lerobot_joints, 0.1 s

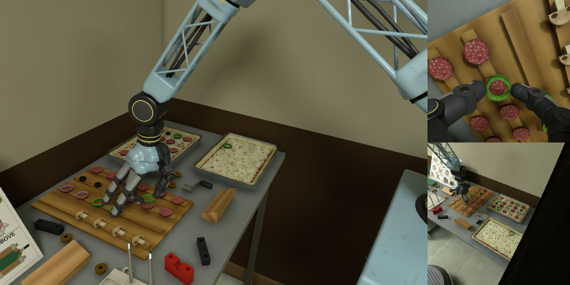R joints 4 50 15 101 -21 30 -51, 734 86 952, 2 2 -100, 26 96 2, 31, tips 0 -29 176, 30 113 167, 0 25 178, -30 113 167. Torso joints 667. Camera 175 573 1515, 51 -72 -46, -79 -61 8
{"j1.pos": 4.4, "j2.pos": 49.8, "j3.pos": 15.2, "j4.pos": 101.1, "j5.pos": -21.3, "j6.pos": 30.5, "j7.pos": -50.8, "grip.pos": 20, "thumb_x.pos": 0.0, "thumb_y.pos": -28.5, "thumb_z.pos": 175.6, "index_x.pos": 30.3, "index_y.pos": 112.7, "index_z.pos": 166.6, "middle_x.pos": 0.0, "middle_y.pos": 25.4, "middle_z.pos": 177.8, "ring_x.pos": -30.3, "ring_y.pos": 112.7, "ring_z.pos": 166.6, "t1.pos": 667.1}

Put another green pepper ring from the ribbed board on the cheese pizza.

{"j1.pos": 9.2, "j2.pos": 48.5, "j3.pos": 14.9, "j4.pos": 102.5, "j5.pos": -20.7, "j6.pos": 30.2, "j7.pos": -52.6, "grip.pos": 10, "thumb_x.pos": 0.0, "thumb_y.pos": -26.1, "thumb_z.pos": 175.0, "index_x.pos": 30.3, "index_y.pos": 112.6, "index_z.pos": 166.8, "middle_x.pos": 0.0, "middle_y.pos": 22.0, "middle_z.pos": 176.9, "ring_x.pos": -30.3, "ring_y.pos": 112.6, "ring_z.pos": 166.9, "t1.pos": 667.1}
